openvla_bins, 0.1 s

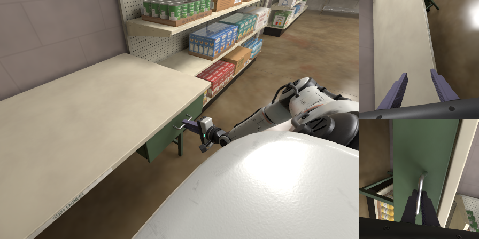R 28 21 866, -63 -23 74, -23 -85 -47, 11. L -408 250 191, -24 11 97, 63 77 7, 60. Base. Head -52 42. Camera 1332, 0 -74 -67

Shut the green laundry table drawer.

127 128 128 128 128 128 0 128 128 128 128 128 128 119 128 128 128 128 128
